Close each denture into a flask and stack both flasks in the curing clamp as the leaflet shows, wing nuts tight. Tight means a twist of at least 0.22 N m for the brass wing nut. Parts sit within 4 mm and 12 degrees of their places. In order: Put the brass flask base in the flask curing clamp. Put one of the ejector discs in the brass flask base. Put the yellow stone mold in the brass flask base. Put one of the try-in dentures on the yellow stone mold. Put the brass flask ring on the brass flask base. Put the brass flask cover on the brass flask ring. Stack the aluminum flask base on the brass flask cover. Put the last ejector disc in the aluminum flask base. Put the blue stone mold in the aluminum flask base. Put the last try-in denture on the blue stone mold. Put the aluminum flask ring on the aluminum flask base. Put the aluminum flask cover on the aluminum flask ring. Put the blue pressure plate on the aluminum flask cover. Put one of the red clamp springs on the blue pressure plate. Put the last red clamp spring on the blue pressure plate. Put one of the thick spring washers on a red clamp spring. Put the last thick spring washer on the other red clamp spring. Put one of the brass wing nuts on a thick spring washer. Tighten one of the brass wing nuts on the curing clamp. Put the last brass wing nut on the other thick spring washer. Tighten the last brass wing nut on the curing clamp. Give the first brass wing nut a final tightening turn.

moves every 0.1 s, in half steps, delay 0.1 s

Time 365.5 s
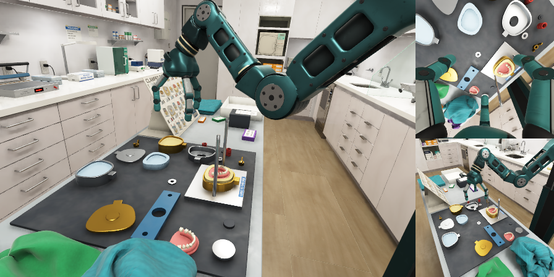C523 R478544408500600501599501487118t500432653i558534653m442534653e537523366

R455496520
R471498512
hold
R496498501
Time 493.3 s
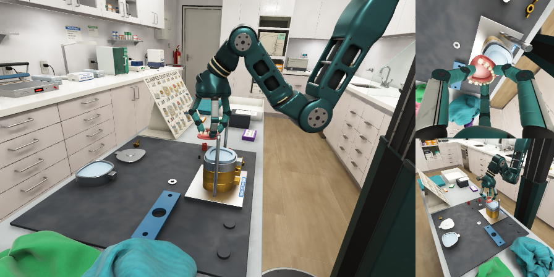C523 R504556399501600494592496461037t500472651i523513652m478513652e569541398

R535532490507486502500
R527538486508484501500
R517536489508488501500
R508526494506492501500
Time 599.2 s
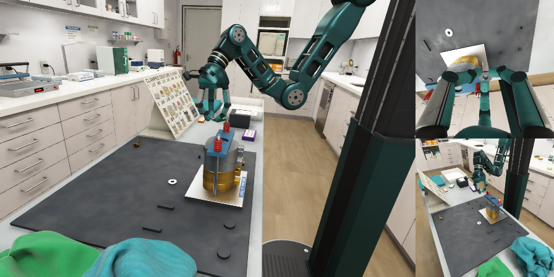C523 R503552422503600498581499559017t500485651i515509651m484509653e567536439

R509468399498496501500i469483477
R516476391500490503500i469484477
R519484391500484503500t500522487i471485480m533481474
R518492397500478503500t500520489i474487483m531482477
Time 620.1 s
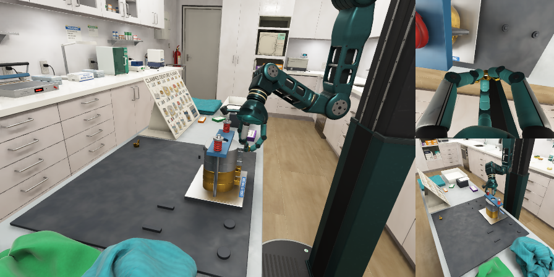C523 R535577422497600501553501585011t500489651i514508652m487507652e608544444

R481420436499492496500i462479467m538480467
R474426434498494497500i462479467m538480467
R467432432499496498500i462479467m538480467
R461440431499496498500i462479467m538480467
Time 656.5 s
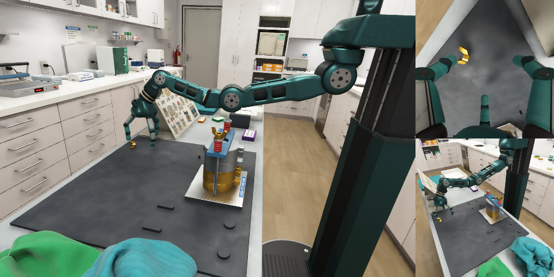C523 R439591461499600500600501509115t500434653i557533652m443533652e522545454

R500526500
R500522500
R500516500
R500508500
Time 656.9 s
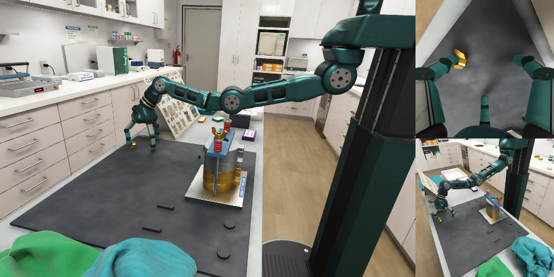C523 R439596461500600500600500509115t500434653i557533652m443533652e522546454

hold
R506502501
R510500503
R512500503
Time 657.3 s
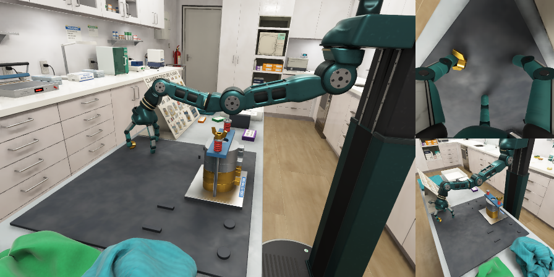C523 R440597461499600500600501509115t500434653i557533652m443533652e523548454

R514500502499500498500
R516500500
R521500501
R527500502
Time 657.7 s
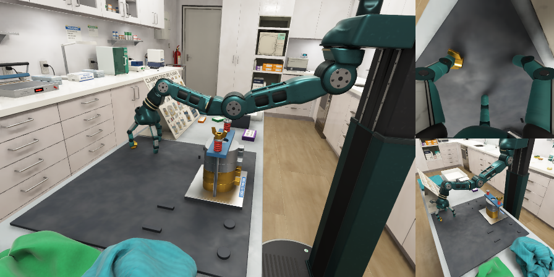C523 R443597462500600500600500509115t500433653i557533652m443533652e525552454

R531500501
R531500501
R530500502
R525500503
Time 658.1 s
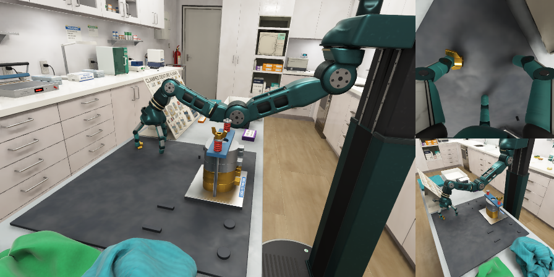C523 R449597462500600500600501509115t500433653i557533652m443533652e528561454

R521500501
R516500500
R508500501
hold
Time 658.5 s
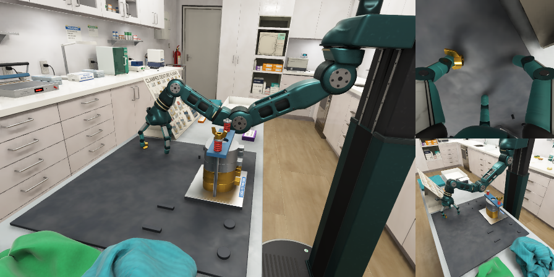C523 R453597462500600500600500509115t500433653i557533652m443533652e531565455

hold
R497500500
R496500498
R493498498
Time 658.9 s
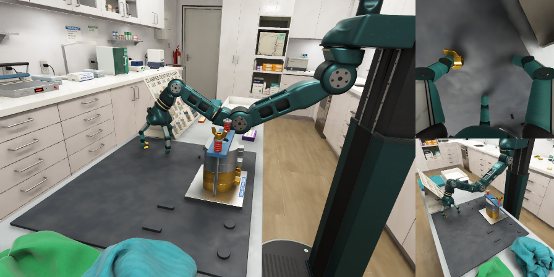C523 R453598462500600500600500509115t500433653i557533652m443533652e531565455

R494492499
R497482500
R500474500
R502470499
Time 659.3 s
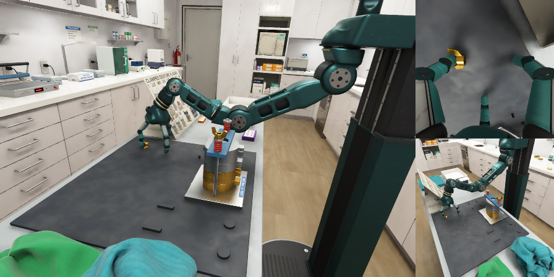C523 R452596462500600500600500509115t500433653i557533652m443533652e530564455

R503474500
R500484500
R500494500
hold
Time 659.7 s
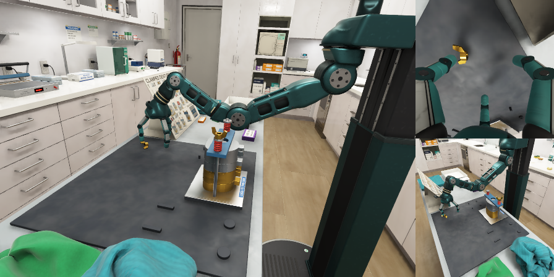C523 R453591462500600500600500509115t500433653i557533652m443533652e529562455

hold
R499500498500498500500t500505500i497498500m503498500
R496500498500496500500t500511500i492495500m508495500
R492500496500494500500t500513500i489493500m511493500
R488500494500492500500i489493501m511494501
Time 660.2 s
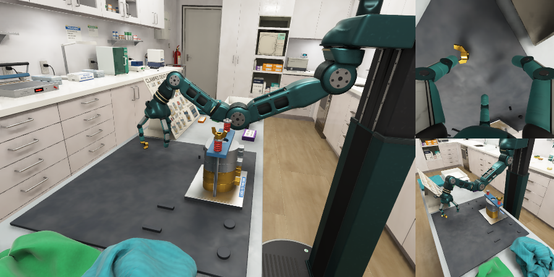C523 R452591462500600500599500511108t500438653i554531652m446531652e529561455

R484498490500488500500i489494501m511494501
R481498489501486502500t500503500i489494500m511494500
R480498488501486502500t500504500i490494500m510494500
R480498488500484500500t500507500i489494500m511494500
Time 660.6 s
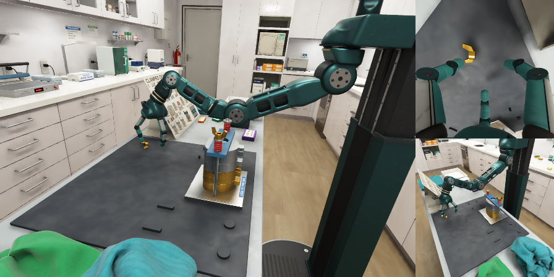C523 R449591460500600500598500518082t500447653i541524653m459524653e527558454

R477496487500484500500t500511500i496497500m504497500
R476498489500484500500t500512500i495497500m505497500
R477498487498484501500t500512500m503498500
R479498489498484501500t500507498i487493496m513493496
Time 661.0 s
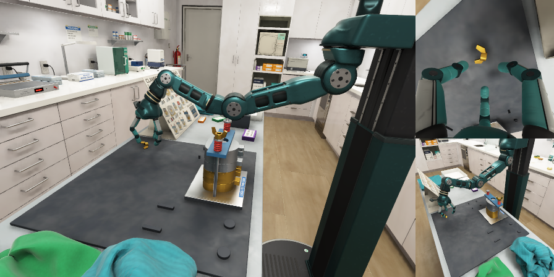C523 R445590458500600500596500529061t500458653i533519653m467519653e524551454

R481498489500486500500t500502500i498499500m502499500
R484498490500488500500t500501500
R487500493501490502500
R491500495500492503500
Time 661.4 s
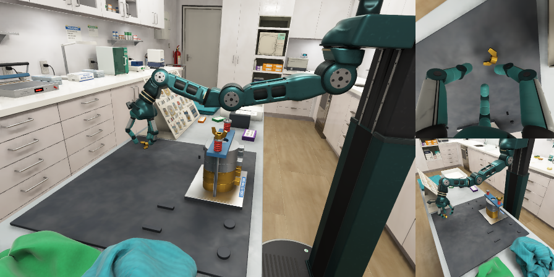C523 R441590455501600500592499539049t500464652i527516652m473516652e521543454

R495498497
R497500500500498500500
hold
hold
